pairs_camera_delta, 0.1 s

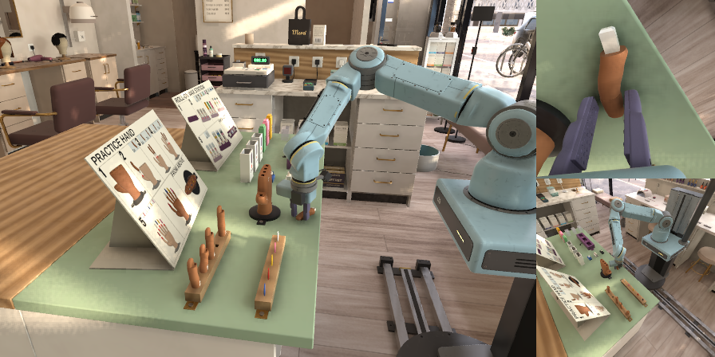R 100 101 1007, 6 87 49, 83 22 -51, 27. Base. Camera 514, 0 -92 -40

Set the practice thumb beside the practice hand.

position x=-2 y=+3 z=+2 rotation rx=+0.0 ry=+0.0 rz=+0.1 | base forward=+0 left=+0 turn_left=+0.0
